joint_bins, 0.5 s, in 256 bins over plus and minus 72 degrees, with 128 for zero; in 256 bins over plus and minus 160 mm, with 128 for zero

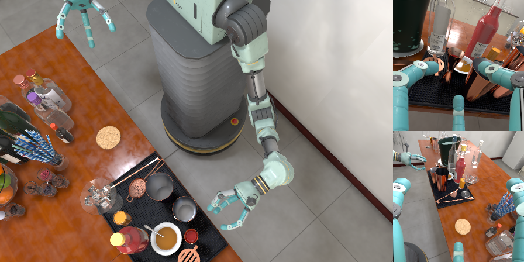R joints 62 37 -26 135 -125 90 -76, 431 -47 425, 39 83 -40, 78 -53 -33, 142, tips 0 -82 147, 71 41 147, -71 41 147. L joints -1 24 58 100 -129 85 -118, 429 575 150, 96 -10 -26, 12 -69 72, 66, tips 0 41 147, 35 -20 147, -35 -20 147. Torso joints 362. Camera 539 601 1110, -23 -29 -93, -78 62 0

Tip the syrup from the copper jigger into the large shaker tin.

128 128 128 128 128 128 128 255 128 128 128 128 128 128 128 128 128 139 126 123 102 145 121 101 123 128 128 128 129 128 128 127 127 128 128
